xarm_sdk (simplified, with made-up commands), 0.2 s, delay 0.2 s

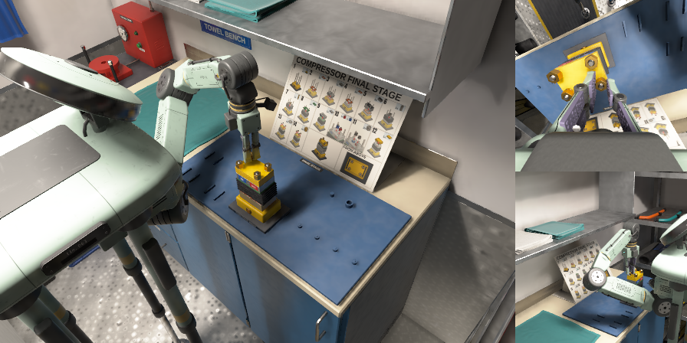R 460 -98 211, 0 0 -100, 36 93 0, 18. Base. Camera -50 -705 912, 47 54 -70, 69 -72 -9
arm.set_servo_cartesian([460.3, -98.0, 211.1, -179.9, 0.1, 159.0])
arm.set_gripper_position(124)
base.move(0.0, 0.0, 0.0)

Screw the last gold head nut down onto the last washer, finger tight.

arm.set_servo_cartesian([461.2, -97.6, 211.1, -179.9, 0.1, 148.6])
arm.set_gripper_position(231)
base.move(-0.1, -0.1, 0.0)
